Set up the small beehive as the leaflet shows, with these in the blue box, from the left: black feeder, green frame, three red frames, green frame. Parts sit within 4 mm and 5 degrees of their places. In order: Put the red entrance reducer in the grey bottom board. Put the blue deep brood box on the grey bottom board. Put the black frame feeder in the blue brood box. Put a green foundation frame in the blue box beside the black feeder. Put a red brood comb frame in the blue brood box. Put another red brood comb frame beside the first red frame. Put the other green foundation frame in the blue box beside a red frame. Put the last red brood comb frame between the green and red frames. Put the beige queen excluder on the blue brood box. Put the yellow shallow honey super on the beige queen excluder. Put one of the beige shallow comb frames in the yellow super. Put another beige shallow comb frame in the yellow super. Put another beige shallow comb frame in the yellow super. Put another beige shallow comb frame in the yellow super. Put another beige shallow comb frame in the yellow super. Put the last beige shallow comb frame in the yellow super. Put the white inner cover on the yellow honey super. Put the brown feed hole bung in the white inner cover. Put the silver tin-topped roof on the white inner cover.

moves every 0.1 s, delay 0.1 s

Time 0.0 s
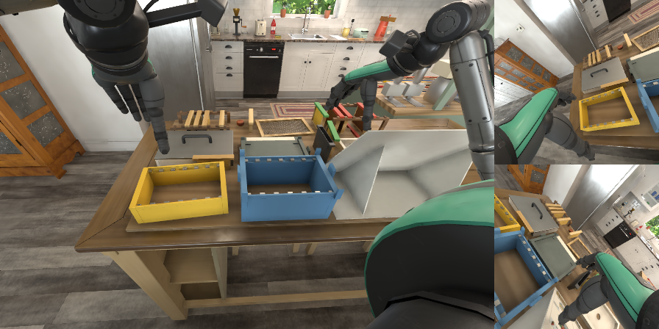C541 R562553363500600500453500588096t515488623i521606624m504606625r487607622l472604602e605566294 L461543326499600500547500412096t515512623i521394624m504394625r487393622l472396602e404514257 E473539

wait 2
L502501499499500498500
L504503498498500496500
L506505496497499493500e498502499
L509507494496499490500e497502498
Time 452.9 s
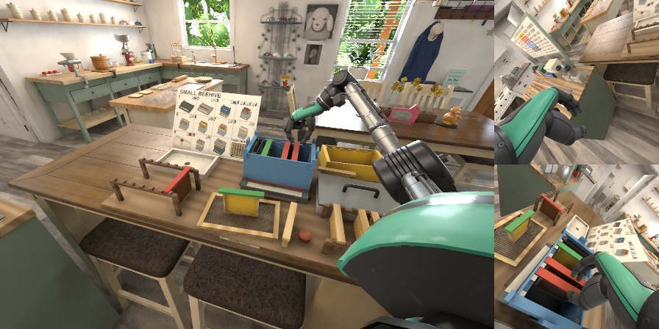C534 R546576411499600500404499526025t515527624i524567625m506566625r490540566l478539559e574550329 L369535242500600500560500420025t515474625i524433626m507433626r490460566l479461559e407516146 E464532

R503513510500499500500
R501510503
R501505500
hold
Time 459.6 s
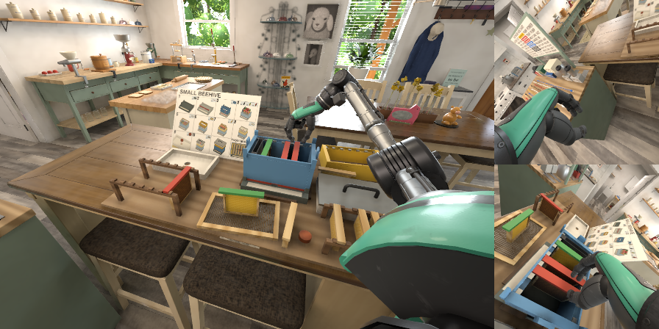C534 R546575411499600500403499526024t515527625i524566625m507566625r490540566l479539559e575550328 L369535242500600500560500420025t515474625i524433626m507433626r490460566l479461559e407516146 E464532

hold
hold
hold
hold
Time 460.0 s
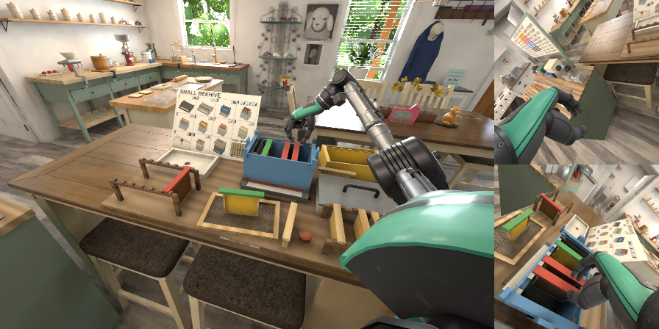C534 R546575411499600500403499526024t515527625i524566625m507566625r490540566l479539559e575550328 L369535242500600500560500420025t515474625i524433626m507433626r490460566l479461559e407516146 E464532

hold
hold
R501504504
R503509509
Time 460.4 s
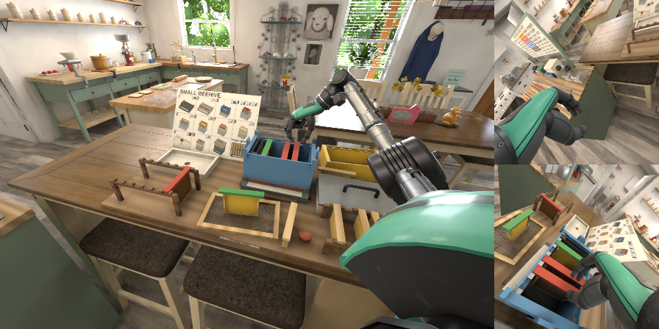C534 R546575411499600500403499526024t515527625i524566625m507566625r490540566l479539559e574549329 L369535242500600500560500420025t515474625i524433626m507433626r490460566l479461559e407516146 E464532

R503512510
R502512508
R502510504
R501507501
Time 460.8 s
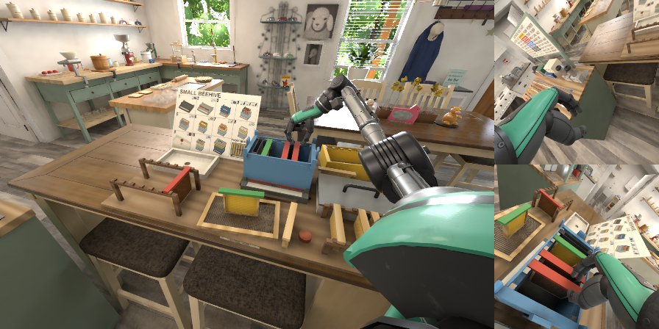C534 R547580414498600500403498526024t515527625i524566625m507566625r490540566l479539559e570548331 L369535242500600500560500420025t515474625i524433626m507433626r490460566l479461559e407516146 E464532

R500504500
hold
hold
hold
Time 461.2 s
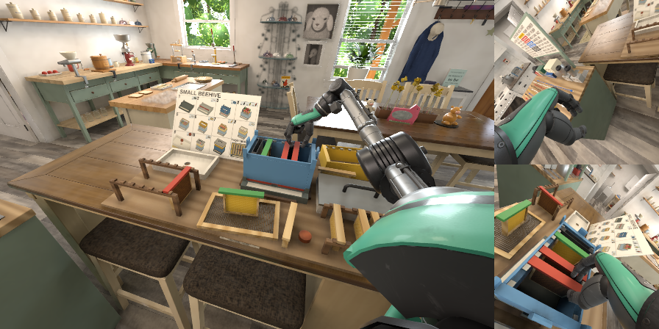C534 R547582415498600500403498526024t515527625i524566625m507566625r490540566l479539559e570548331 L369535242500600500560500420025t515474625i524433626m507433626r490460566l479461559e407516146 E464532

Rt500506500i500495500m500496501
hold
Ri500495500m500496501
Rt500504499i500498499m500498499
Rt500502499m500497499
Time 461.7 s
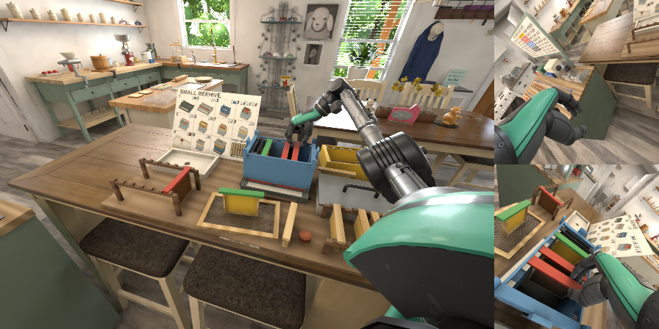C534 R547582415498600500403498526016t515531625i524562626m507563626r490540566l479539559e570548331 L369535242500600500560500420025t515474625i524433626m507433626r490460566l479461559e407516146 E464532

Ri500498500
hold
Rt500499500
Ri499500500
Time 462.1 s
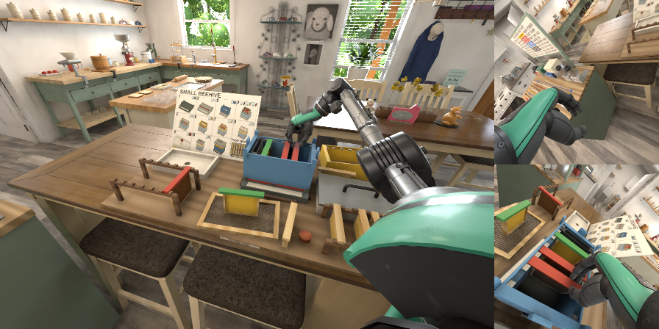C534 R547582415498600500403498526012t515534624i524560626m507560625r490540566l479539559e570548331 L369535242500600500560500420025t515474625i524433626m507433626r490460566l479461559e407516146 E464532

Ri500501499
Rm500501500
hold
R500501500
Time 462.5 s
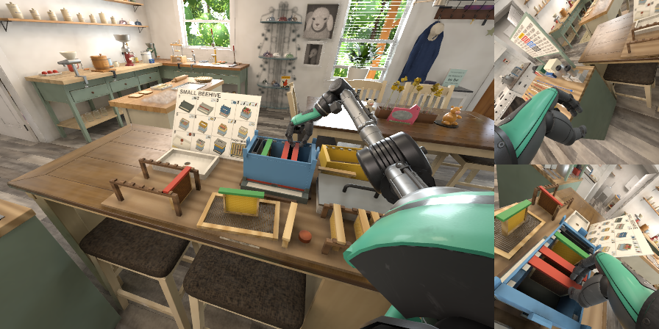C534 R547582415498600500403498526013t515533624i524561625m507561625r490540566l479539559e570548331 L369535242500600500560500420025t515474625i524433626m507433626r490460566l479461559e407516146 E464532

R499502500
R499502500
R499502500i500500501
R499502501m500501501
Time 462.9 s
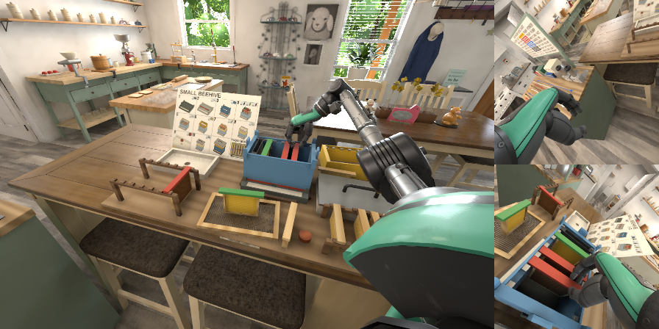C534 R547582415498600500403498526013t515533624i524561625m507560624r490540566l479539559e570549331 L369535242500600500560500420025t515474625i524433626m507433626r490460566l479461559e407516146 E464532

hold
R500500500
R501500499
R502500499
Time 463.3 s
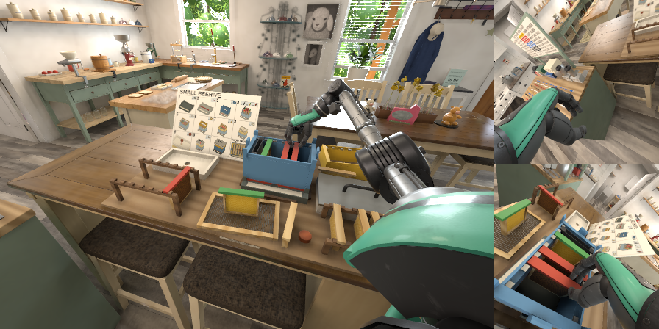C534 R546582415498600500403498526014t515532624i524561626m507561625r490540566l479539559e570549331 L369535242500600500560500420025t515474625i524433626m507433626r490460566l479461559e407516146 E464532

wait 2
Ri500499499
Rm499499500
hold
Rt500501501i500499500
Rt500503499m500498499
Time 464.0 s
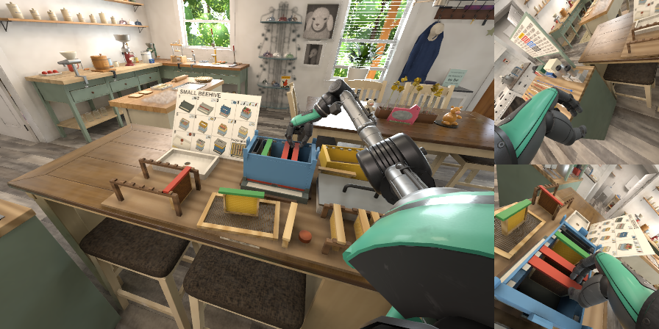C534 R547582415498600500403498526012t515534624i524561625m506561625r490540566l479539559e570549331 L369535242500600500560500420025t515474625i524433626m507433626r490460566l479461559e407516146 E464532

Rt500504499i499499500r500500499l500500499
Rt500501499i499501500m500500499
R500499500t500495500i500504500m500504500r499500500
R500498500t500492500i500506500m500506500l500500501
R500497501t500493501r500500501
R500496500
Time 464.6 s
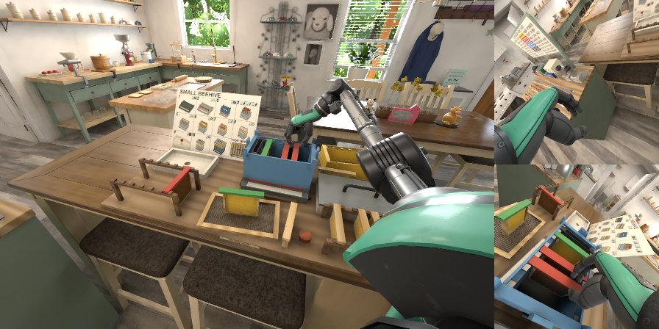C534 R547582415498600500403498526023t515528624i523566625m506566625r490540566l479539559e570548331 L369535242500600500560500420025t515474625i524433626m507433626r490460566l479461559e407516146 E464532

R499495499
R499490495
R497485491
R497485490
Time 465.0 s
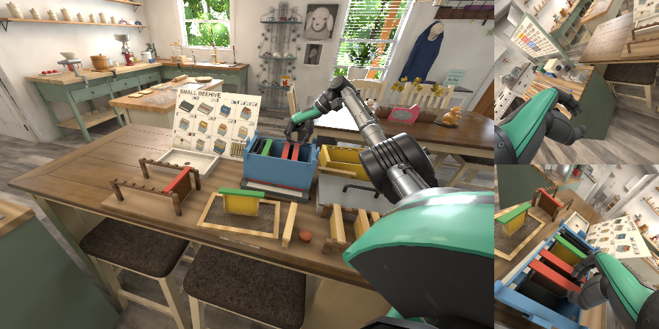C534 R546578413499600500403499526025t515527625i523567625m506567625r490540566l479539560e572549329 L369535242500600500560500420025t515474625i524433626m507433626r490460566l479461559e407516146 E464532

R498489492
R499494496
R500498499
hold
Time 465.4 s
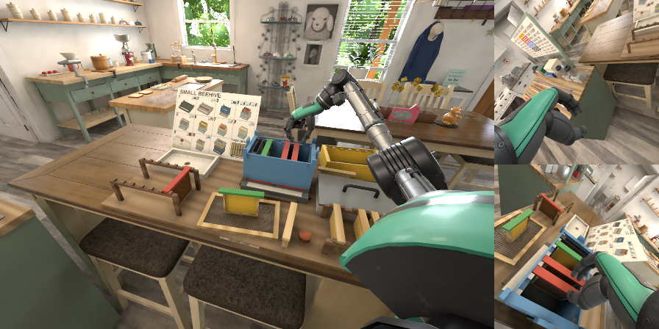C534 R546575411499600500403499526025t515527625i523567625m506567625r490540566l479539560e574550328 L369535242500600500560500420025t515474625i524433626m507433626r490460566l479461559e407516146 E464532

hold
hold
R496499496500496500500t500497500i500503500m500503500
R492497492501492500500
R487496487501487501500
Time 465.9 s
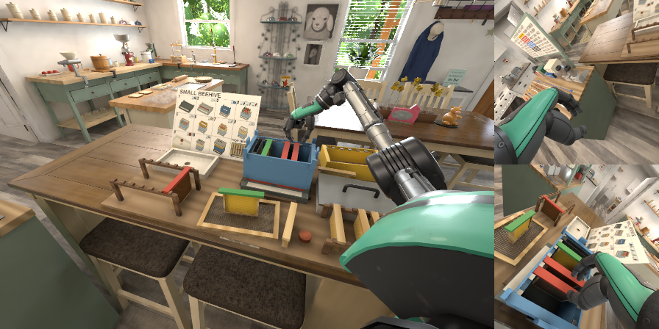C534 R544574409499600501402498520029t515525625i523569625m506569625r490540566l479539560e574550328 L369535242500600500560500420025t515474625i524433626m507433626r490460566l479461559e407516146 E464532

R484496484501483501500
R483496483501482500500m500501500
R483495483501482500500
R482495482501482500500e498500501
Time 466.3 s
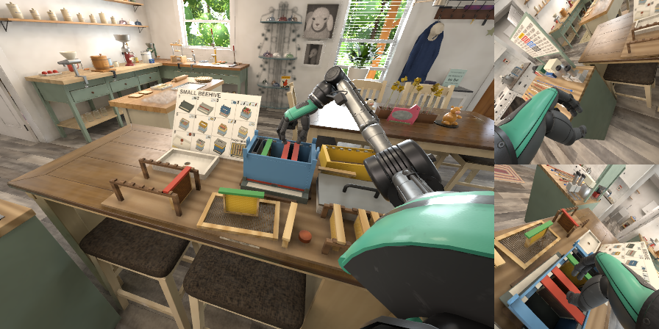C534 R537572402498600503400498494031t515524625i523570625m506570625r490540566l479539560e573552329 L369535242500600500560500420025t515474625i524433626m507433626r490460566l479461559e407516146 E464532

R482495482501482501500
R482495483501482501500
R482496483501482500500
R483497483501482500500e496500501
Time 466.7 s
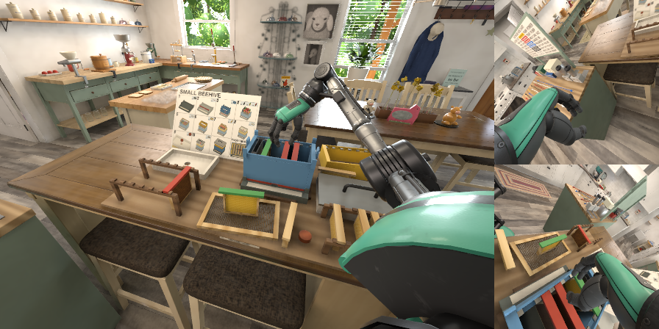C534 R529570394497600504406498467031t515524625i523570625m506571625r490540566l479539560e571552329 L369535242500600500560500420025t515474625i524433626m507433626r490460566l479461559e407516146 E464532

R483498483501482501500e498498501
R483501483501483501500e499498501
R483503483501483501500e499498501
R483506483501482501500e499498501
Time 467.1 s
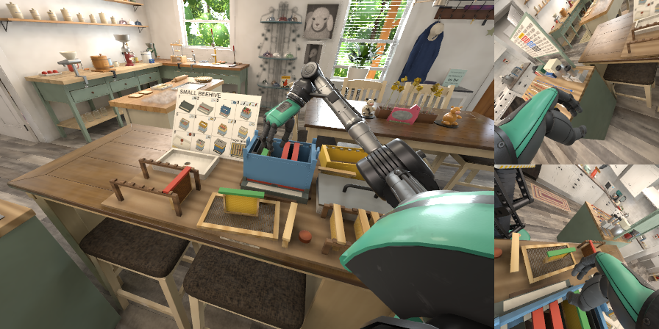C534 R522571387494600506418499443031t515524625i523570625m506571625r490540566l479539560e571551330 L369535242500600500560500420025t515474625i524433626m507433626r490460566l479461559e407516146 E464532

R483508483500482502500e498499501
R483510483500482502500e498499501
R483513483500482502500e497500501
R483514483501482502500e496502501
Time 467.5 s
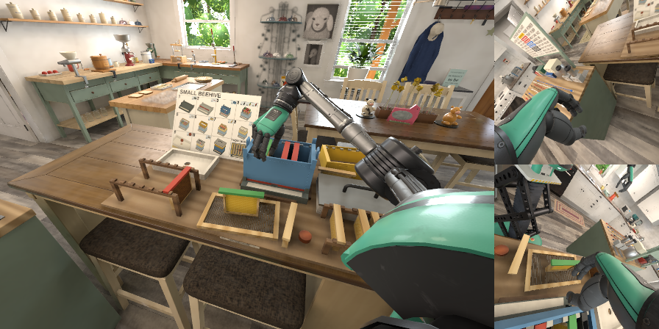C534 R514575379491599505436498423031t515524625i523570625m506571625r490540566l479539560e570551330 L369535242500600500560500420025t515474625i524433626m507433626r490460566l479461559e407516146 E464532

R483515483501483502500e496502502
R483515483500483501500e493503502
R482515484500482501500e490503503
R482514484500482502500e491501503
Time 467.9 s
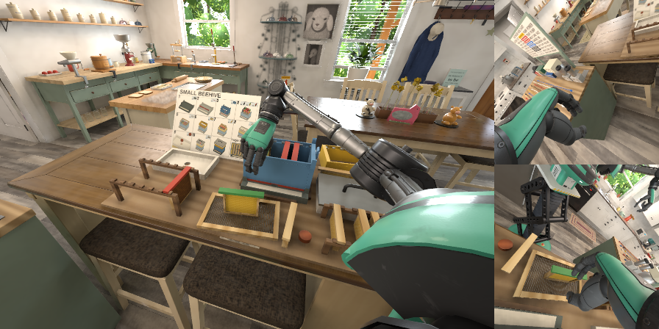C534 R507582372487599503459498409031t515524625i523570625m506571625r490540566l479539560e567552331 L369535242500600500560500420025t515474625i524433626m507433626r490460566l479461559e407516146 E464532

R483515483500483502500e492502502
R484513484501484502500e491504502
R486512486501485501500e491502502
R490509490500489501500e494499502
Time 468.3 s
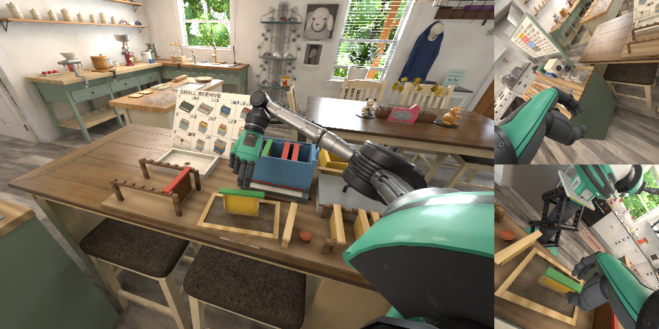C534 R500588365485599501483498402031t515524625i523570625m506571625r490540566l479539560e564553332 L369535242500600500560500420025t515474625i524433626m507433626r490460566l479461559e407516146 E464532

R493505494500493501500e496498502
hold
hold
hold
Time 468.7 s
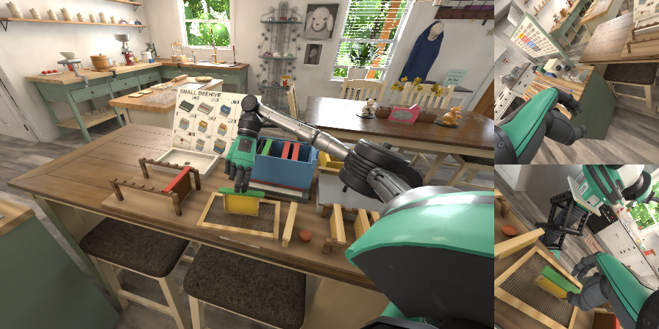C534 R498589364484599500489498401031t515524625i523570625m506571625r490540566l479539560e563553332 L369535241500600500560500420025t515474625i524433626m507433626r490460566l479461559e407516146 E464532

hold
hold
R500508500501500501500
R500515501502500502500
R500516501
